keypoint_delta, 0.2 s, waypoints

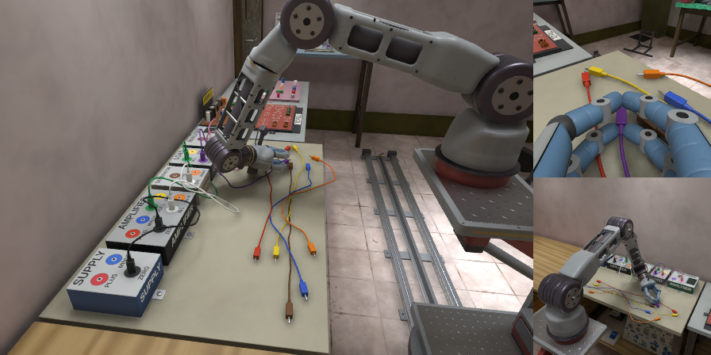R 55 487 982, 64 37 67, 72 0 -69, 0, tips 18 -6 147, 18 7 146, -18 8 147, -18 -11 148. Base. Camera 514, 1 49 87, 100 -2 0

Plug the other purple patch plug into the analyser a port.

R501503499497497504504497499t500512494i500483492m500482491r500520490 B500500500
